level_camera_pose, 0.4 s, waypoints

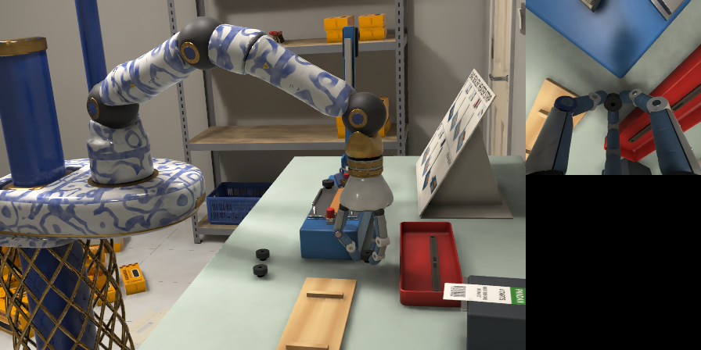R 154 458 1036, 0 100 0, 99 0 -12, 21, tips 0 -19 146, 16 9 146, -16 9 146. Base. Camera 1367, -2 28 96, 100 7 0
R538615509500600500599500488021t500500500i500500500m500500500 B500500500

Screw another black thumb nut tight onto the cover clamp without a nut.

R538598513499600501582500557006t500508497i489494495m510495496
